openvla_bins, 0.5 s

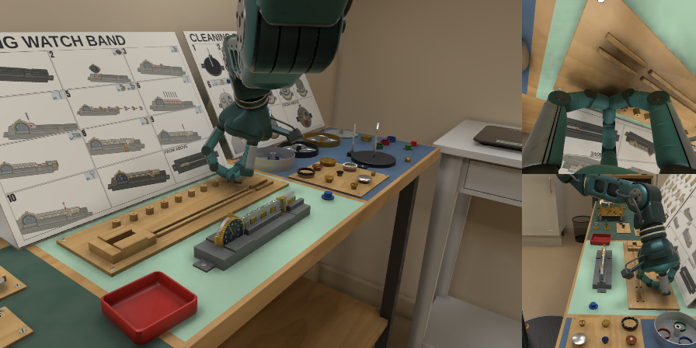R -63 9 785, -33 88 33, -49 14 -86, 0, tips 0 -7 136, 7 4 135, -7 4 136. Base. Camera 295, 3 -94 -35

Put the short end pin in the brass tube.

128 131 129 128 128 128 1 128 128 128 128 128 128 128 128 128 128 128 128
